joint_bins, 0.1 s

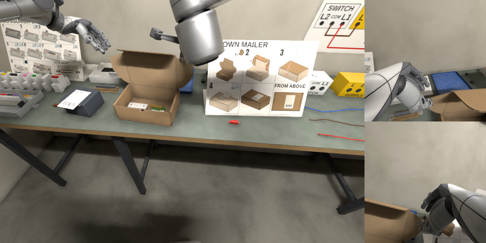R joints 126 50 -104 116 -129 75 -46, 649 -60 280, 56 18 -81, 79 -41 45, 30, tips 15 27 134, 24 74 136, 7 73 135, -11 74 131. L joints 93 63 -84 75 117 -42 33, 814 246 240, -5 -57 -82, -100 7 1, 29, tips 15 -28 135, 25 -74 136, 6 -74 136, -12 -74 131. Torso joints 648. Base. Camera 136 -7 507, 68 -6 -73, -9 -100 0

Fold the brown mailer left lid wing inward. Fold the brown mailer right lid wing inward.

122 134 129 120 135 114 123 75 128 128 128 128 128 128 128 128 128 128 128 128 128 128 128 128 128 128 128 74 128 128 128 128 128 128 128 128 128 128 128 128 129 128 128 128
